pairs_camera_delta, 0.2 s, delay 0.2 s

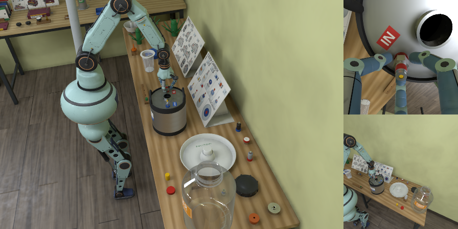R -29 -158 1992, 7 73 68, -97 20 -13, 31, tips 0 -24 147, 20 12 146, -20 12 147. Base. Camera 1460, -6 -74 -67

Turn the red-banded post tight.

position x=+0 y=+0 z=+0 rotation rx=-1.6 ry=-20.1 rz=-18.5 grip=+1 thumb thumb_x=+0 thumb_y=-1 thumb_z=+0 index index_x=+0 index_y=+0 index_z=+0 middle middle_x=-1 middle_y=+1 middle_z=+0 | base forward=+0 left=+0 turn_left=+0.0
